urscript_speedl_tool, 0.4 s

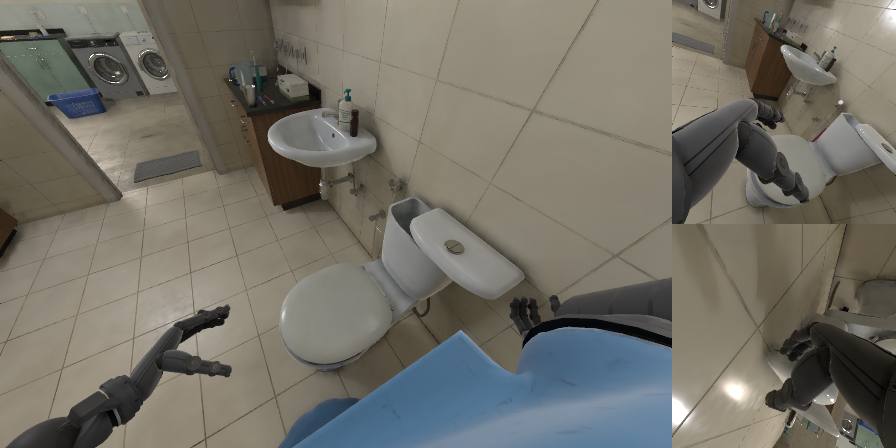R 521 547 254, 12 -38 91, 5 92 38, 62, tips 17 8 124, 27 87 124, 6 86 125, -16 87 121. L -221 470 145, 83 48 29, 38 -10 -92, 96, tips 17 13 122, 29 -106 123, 6 -107 125, -18 -107 121. Head -28 46. Camera 854, 0 72 70, 100 0 0

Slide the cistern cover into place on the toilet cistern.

speedl(in_tool([-0.021, 0.006, 0.029, 0.00, 0.00, 0.00]), a=5) # right
rq_move(90) # right
set_thumb([0.000, 0.000, 0.000]) # right
set_index([0.000, 0.000, 0.000]) # right
set_middle([0.000, 0.000, 0.000]) # right
set_ring([0.000, 0.000, 0.000]) # right
speedl(in_tool([0.000, 0.000, 0.001, 0.00, 0.00, 0.00]), a=5) # left
rq_move(0) # left
set_thumb([0.000, 0.000, 0.000]) # left
set_index([0.000, 0.000, 0.000]) # left
set_middle([0.000, 0.000, 0.000]) # left
set_ring([0.000, 0.000, 0.000]) # left
set_head([0.00, 0.00])
